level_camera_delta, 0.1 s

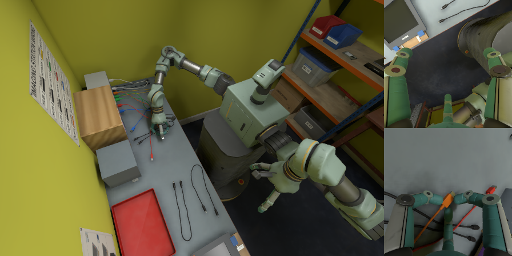R -102 907 554, 14 84 -53, -74 -27 -62, 23, tips 0 -19 132, 18 10 133, -17 11 133. L 317 589 172, 0 100 0, -50 0 87, 142, tips 0 82 147, 71 -41 147, -71 -41 147. Base. Camera 1714, 7 82 56, 100 -9 0

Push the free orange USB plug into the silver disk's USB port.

R497505505500500500493t500503499i496497498m503497497 L499500500500500500500 B500500500
